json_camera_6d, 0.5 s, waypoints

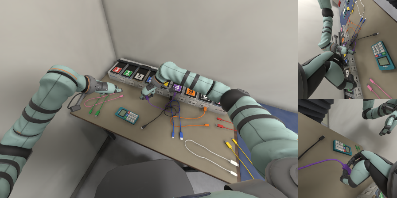R -11 -4 614, -6 49 87, -93 30 -23, 5, tips 15 28 90, 15 52 91, 6 38 53. L -167 -30 486, -11 12 99, -98 13 -12, 18, tips 14 -18 91, 14 -60 92, 5 -37 63. Base. Head -9 46. Camera 1330, 2 -58 -82
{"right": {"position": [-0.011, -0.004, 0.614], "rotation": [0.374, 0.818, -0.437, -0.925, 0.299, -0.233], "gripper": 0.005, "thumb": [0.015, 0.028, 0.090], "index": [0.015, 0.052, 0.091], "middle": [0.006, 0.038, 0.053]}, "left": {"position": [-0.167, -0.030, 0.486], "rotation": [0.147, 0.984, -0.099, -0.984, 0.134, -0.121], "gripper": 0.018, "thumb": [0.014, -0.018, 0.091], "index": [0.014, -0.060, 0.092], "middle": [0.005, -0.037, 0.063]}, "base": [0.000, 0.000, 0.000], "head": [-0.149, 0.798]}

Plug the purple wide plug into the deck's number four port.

{"right": {"position": [-0.014, -0.017, 0.643], "rotation": [-0.255, 0.846, -0.468, -0.967, -0.219, 0.132], "gripper": 0.000, "thumb": [0.016, 0.034, 0.087], "index": [0.016, 0.045, 0.088], "middle": [0.006, 0.037, 0.053]}, "left": {"position": [-0.077, -0.024, 0.576], "rotation": [-0.219, 0.965, 0.143, -0.961, -0.239, 0.141], "gripper": 0.018, "thumb": [0.013, -0.018, 0.091], "index": [0.014, -0.060, 0.092], "middle": [0.005, -0.037, 0.063]}, "base": [0.000, 0.000, 0.000], "head": [-0.149, 0.798]}
